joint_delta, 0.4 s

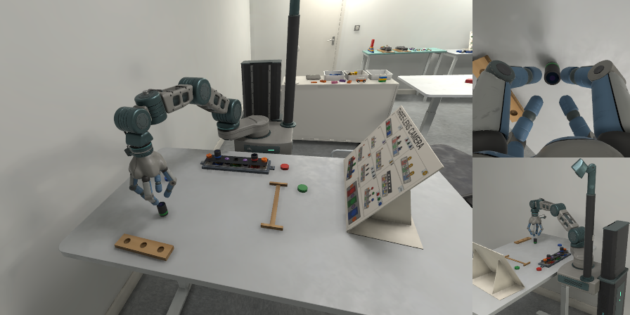R joints 46 -32 48 50 -2 82 -122, 671 -233 96, 0 0 -100, -35 94 0, 42, tips 0 -31 158, 31 0 157, 0 31 157, -31 0 157. Torso joints 578. Base. Camera 1165 189 568, -82 -23 -52, -23 97 -7

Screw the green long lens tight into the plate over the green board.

R511483505525504469504500t500500499i500500500m500500500r500500500
